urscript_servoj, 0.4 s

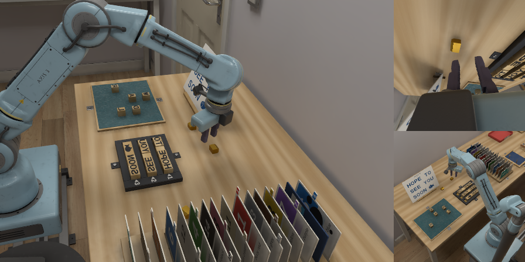R joints 2 36 -14 82 -7 79 19, 615 -82 56, -4 11 -99, -88 -48 -2, 27. Torso joints 373. Camera 302 -829 632, 27 77 -58, 95 -30 5
servoj([0.0298, 0.6324, -0.2471, 1.4319, -0.1260, 1.3849, 0.3284])
rq_move(159)
set_torso([0.373])

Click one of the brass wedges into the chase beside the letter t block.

servoj([0.0433, 0.4869, -0.1119, 1.7095, -0.1715, 0.8205, -0.0585])
